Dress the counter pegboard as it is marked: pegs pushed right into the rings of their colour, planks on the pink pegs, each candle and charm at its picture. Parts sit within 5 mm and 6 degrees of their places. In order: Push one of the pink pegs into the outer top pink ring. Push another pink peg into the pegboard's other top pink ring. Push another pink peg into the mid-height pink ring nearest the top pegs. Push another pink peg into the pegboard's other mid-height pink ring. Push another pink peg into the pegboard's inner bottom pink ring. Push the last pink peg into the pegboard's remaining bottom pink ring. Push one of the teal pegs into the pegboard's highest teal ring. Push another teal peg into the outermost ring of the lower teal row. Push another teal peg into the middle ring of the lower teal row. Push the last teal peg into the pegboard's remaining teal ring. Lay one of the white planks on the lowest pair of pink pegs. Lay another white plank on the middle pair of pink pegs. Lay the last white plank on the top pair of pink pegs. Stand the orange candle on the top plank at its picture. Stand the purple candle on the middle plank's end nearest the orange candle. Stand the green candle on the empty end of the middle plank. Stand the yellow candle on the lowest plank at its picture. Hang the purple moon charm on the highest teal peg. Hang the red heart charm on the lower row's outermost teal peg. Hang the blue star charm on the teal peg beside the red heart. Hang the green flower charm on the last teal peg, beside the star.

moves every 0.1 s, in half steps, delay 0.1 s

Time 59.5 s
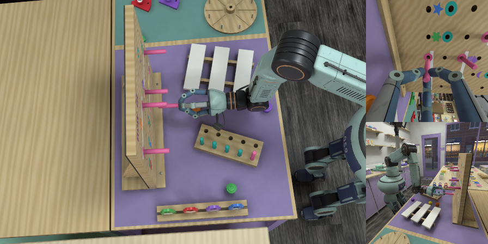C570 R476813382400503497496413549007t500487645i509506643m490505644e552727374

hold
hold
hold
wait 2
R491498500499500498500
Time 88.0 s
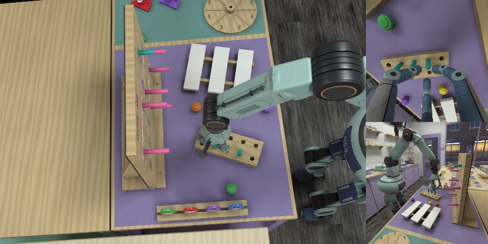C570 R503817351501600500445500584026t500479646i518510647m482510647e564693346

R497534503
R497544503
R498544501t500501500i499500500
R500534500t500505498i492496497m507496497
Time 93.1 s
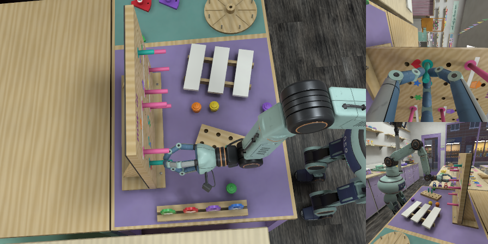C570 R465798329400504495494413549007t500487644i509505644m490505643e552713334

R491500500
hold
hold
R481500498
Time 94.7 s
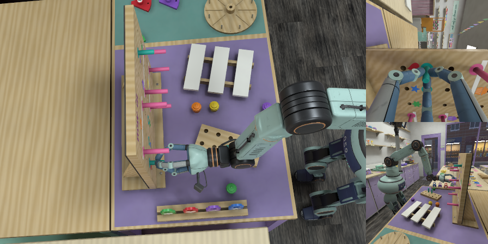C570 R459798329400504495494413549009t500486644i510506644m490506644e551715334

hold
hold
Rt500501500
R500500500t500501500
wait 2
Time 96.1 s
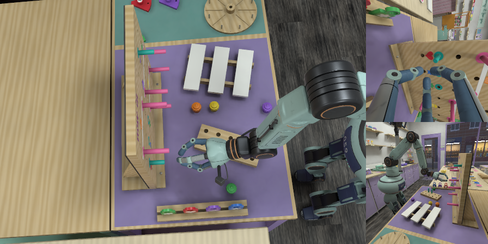C570 R480801333410543496463426556020t500481646i516509645m484509645e564692337

R548508524489512448500t500498501
R549508526489514448500i501501501
R552508527490514450500t500499500m499501500
R551508525490516450500
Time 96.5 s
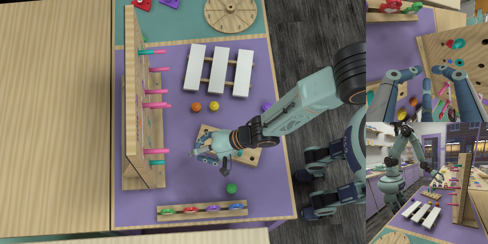C570 R490803338429570499447447565025t500480647i518510646m482510646e572683339

R554510526492518449500
R553512524494518448500
R552516522494516450500
R548520524494518450500
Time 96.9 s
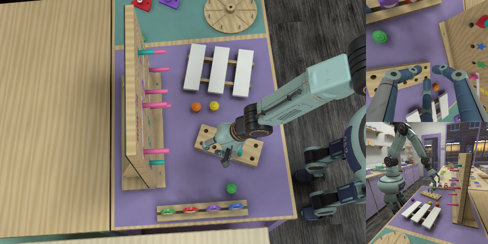C570 R503806343459591500440473575026t500479647i518510647m482510646e578678341

R544526519497516451500
R535532513497514455500
R521536508497510466500
R511534504499506474500
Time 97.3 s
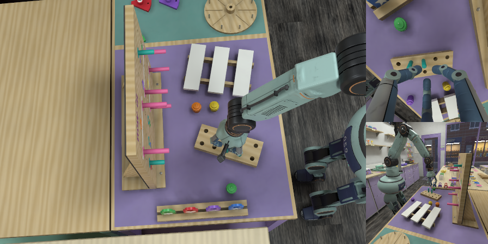C570 R513813346492600500444495583026t500479647i518510647m482510646e574682343

R503524503500504487500
R501514502
R500504500
hold
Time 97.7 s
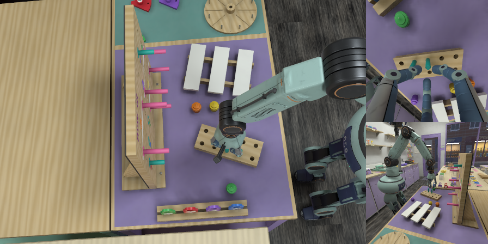C570 R514817347501600500446500584026t500479647i518510647m482510646e568687344

hold
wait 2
R499518503
R497534503
R496544502
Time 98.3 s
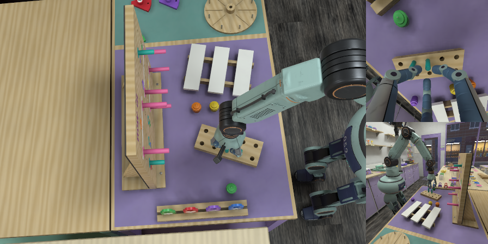C570 R514820347500600500446500584026t500479647i518510647m482510646e568688344

R498546501t500501500
R500536500t500506498i493496497m506496498
R500520500t500503500i498499500m503498500
R500508500t500507497i491495496m509495496
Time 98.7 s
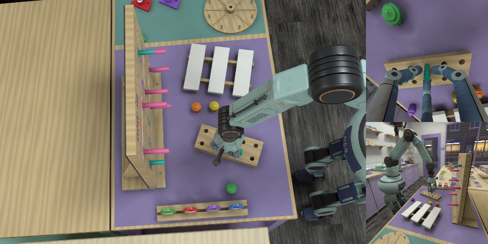C570 R513828347500600500446500584020t500482646i515509646m484509646e563694344

Rt500499501i501501501m499501501
hold
Rt500501502m500500502
Rt500504501i502501501
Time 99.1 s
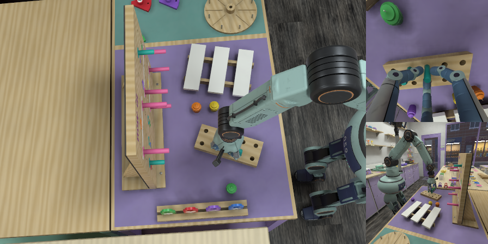C570 R513828347500600500446500584018t500483647i515509646m485509646e562695344

Rt500505500m503498500
Rt500501500i499499500m501499500
Rt500510495i487492493m512493493
Rt500501500i497498500m502499500
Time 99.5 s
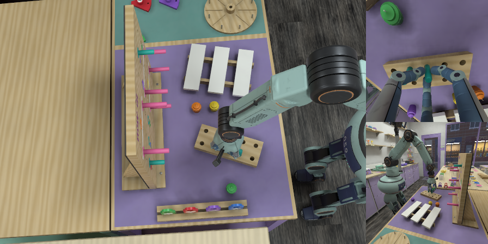C570 R513828347500600500446500584014t500487647i515509646m488507646e562695344

Rt500501500m501500500
Rt500509495i490494494m511494494
Rt500517490i480488486m521488486
hold
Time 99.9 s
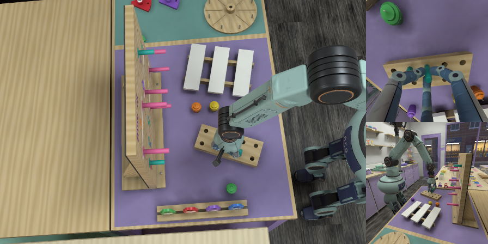C570 R513828347500600500446500584008t500489645i512507645m490506645e562695344

Rt500514492i482490489m518490488
Ri483490489
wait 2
R500486500
R500468500
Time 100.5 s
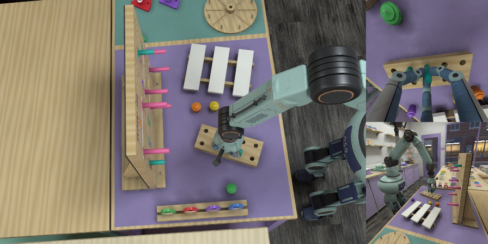C570 R513828347500600500446500584008t500490645i512507645m490505645e562695344

R500450500
R498438501499498503500
R489436501500494515500
R478444499503490531500
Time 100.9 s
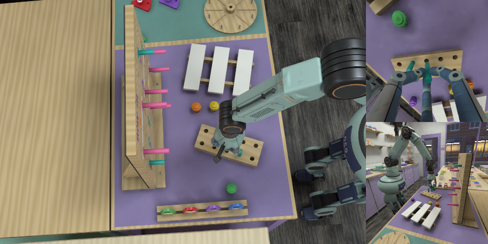C570 R512815347495600500444497583008t500490645i512507645m490505645e570686344

R462452498505488544500
R448462497505486548500
R439470497506484550500
R437474496508484551500
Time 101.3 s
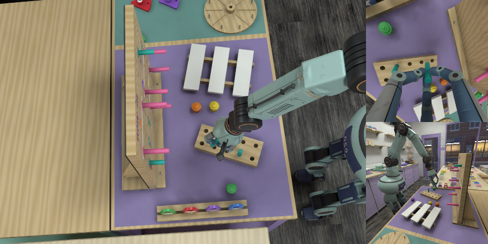C570 R503807347466594502441477577008t500490645i512507645m490505645e576680343

R439480497508486551500
R442486498508486551500
R447490500511484552500
R453492499511486552500
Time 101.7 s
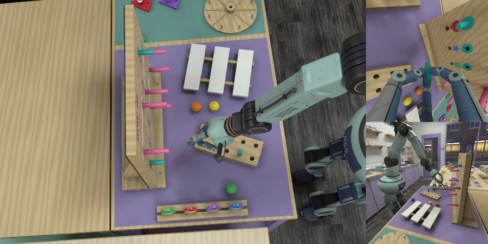C570 R489802347433574502446450568008t500490645i512507645m490505645e575681343

R458494500511488552500
R465498501513488551500
R470500503514488553500
R475502503511490552500
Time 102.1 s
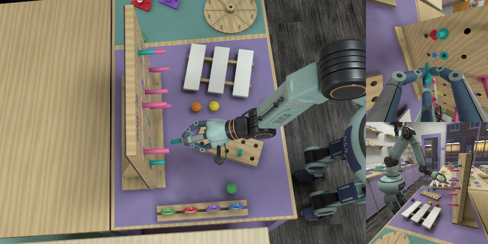C570 R479800347410544500464426558008t500490645i512507645m490505645e567689344

R474504501510494550500
R471504500508496547500
R472506497507496539500
R475506498504496527500
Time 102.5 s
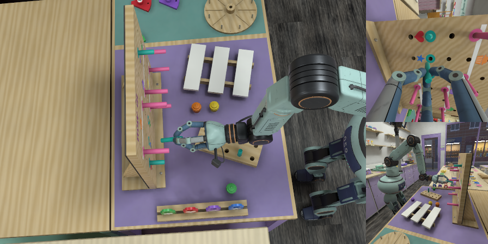C570 R473799347401510498490414550008t500490645i512507645m490505645e555706346

R482504499502498514500
R489502501
hold
hold
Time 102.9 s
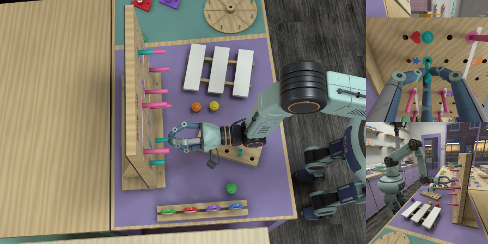C570 R469799347400501496498413549008t500490645i512507645m490505645e551714346

hold
Rt500513493i482491489m518491488
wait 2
R491500500499500503500
R483502501500500504500
R480502500
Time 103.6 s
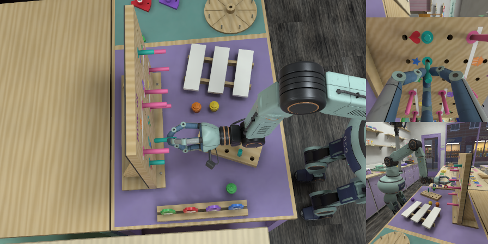C570 R468799347400499496499413549008t500490645i512507645m490505645e550716346

R482500499
R484500499
R487500500
R487500500
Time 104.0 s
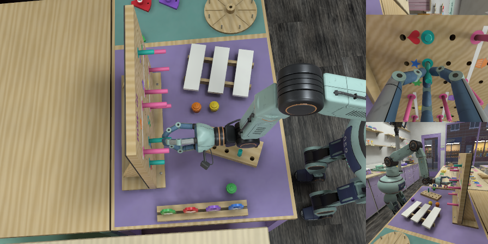C570 R464799347400499496499413549008t500490645i512507645m490505645e550717346

R488500499
hold
R493500499
hold
hold
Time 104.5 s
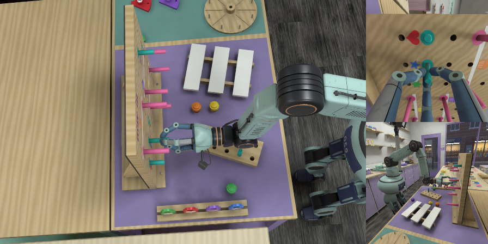C570 R463799347400499496499413549008t500490645i512507645m490505645e550717346

R482500499
R471500498
R471502498
R475500498i482490489m519491488
